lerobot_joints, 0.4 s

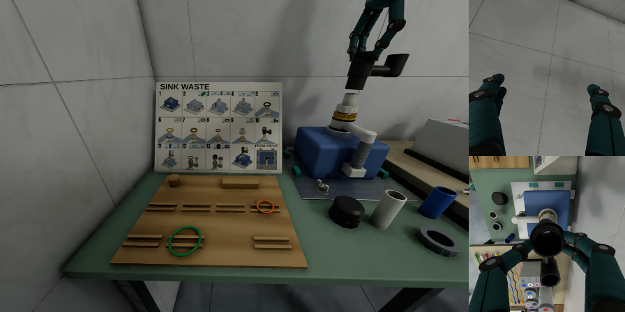R joints 76 98 -46 79 99 -102 30, 449 -549 324, 2 -1 -100, 90 -44 2, 41, tips 0 -28 144, 12 31 147, -12 30 147. L joints 164 -18 43 59 98 103 -166, 357 34 901, 91 40 -10, 0 -22 -97, 126, tips 0 75 145, 12 -74 147, -12 -74 147. Torso joints 449. Base. Head -27 29. Camera 186 -42 284, 78 -40 -48, -46 -89 0
{"right_j1.pos": 76.2, "right_j2.pos": 98.0, "right_j3.pos": -46.2, "right_j4.pos": 79.1, "right_j5.pos": 98.7, "right_j6.pos": -101.8, "right_j7.pos": 30.4, "right_grip.pos": 33, "right_thumb_x.pos": 0.0, "right_thumb_y.pos": -28.0, "right_thumb_z.pos": 144.5, "right_index_x.pos": 11.5, "right_index_y.pos": 30.9, "right_index_z.pos": 146.9, "right_middle_x.pos": -11.5, "right_middle_y.pos": 29.7, "right_middle_z.pos": 147.2, "left_j1.pos": 163.6, "left_j2.pos": -17.5, "left_j3.pos": 43.0, "left_j4.pos": 59.2, "left_j5.pos": 98.0, "left_j6.pos": 103.4, "left_j7.pos": -166.3, "left_grip.pos": 100, "left_thumb_x.pos": 0.0, "left_thumb_y.pos": 75.1, "left_thumb_z.pos": 145.4, "left_index_x.pos": 11.5, "left_index_y.pos": -74.1, "left_index_z.pos": 146.5, "left_middle_x.pos": -11.5, "left_middle_y.pos": -74.1, "left_middle_z.pos": 146.5, "t1.pos": 449.1, "forward.pos": 0.0, "left.pos": 0.0, "turn_left.pos": 0.0, "pan.pos": -27.2, "tilt.pos": 28.5}

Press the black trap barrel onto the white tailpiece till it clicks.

{"right_j1.pos": 75.2, "right_j2.pos": 98.0, "right_j3.pos": -46.6, "right_j4.pos": 81.3, "right_j5.pos": 96.7, "right_j6.pos": -99.8, "right_j7.pos": 30.9, "right_grip.pos": 21, "right_thumb_x.pos": 0.0, "right_thumb_y.pos": 8.9, "right_thumb_z.pos": 127.5, "right_index_x.pos": 11.5, "right_index_y.pos": -3.2, "right_index_z.pos": 134.8, "right_middle_x.pos": -11.5, "right_middle_y.pos": -3.3, "right_middle_z.pos": 134.2, "left_j1.pos": 163.6, "left_j2.pos": -17.5, "left_j3.pos": 43.0, "left_j4.pos": 59.2, "left_j5.pos": 98.0, "left_j6.pos": 103.4, "left_j7.pos": -166.3, "left_grip.pos": 100, "left_thumb_x.pos": 0.0, "left_thumb_y.pos": 75.1, "left_thumb_z.pos": 145.4, "left_index_x.pos": 11.5, "left_index_y.pos": -74.1, "left_index_z.pos": 146.5, "left_middle_x.pos": -11.5, "left_middle_y.pos": -74.1, "left_middle_z.pos": 146.5, "t1.pos": 449.1, "forward.pos": -0.2, "left.pos": -0.1, "turn_left.pos": 0.0, "pan.pos": -27.1, "tilt.pos": 28.5}
